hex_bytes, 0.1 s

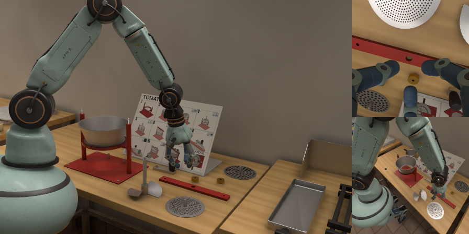R 43 492 1148, 21 98 8, -65 8 75, 32, tips 0 -23 147, 21 12 146, -21 12 146. Base. Camera 616, 1 27 96, 100 -3 0

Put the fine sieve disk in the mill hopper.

89B72585A7DB88F8DBC69800800800800800800800800800800800800
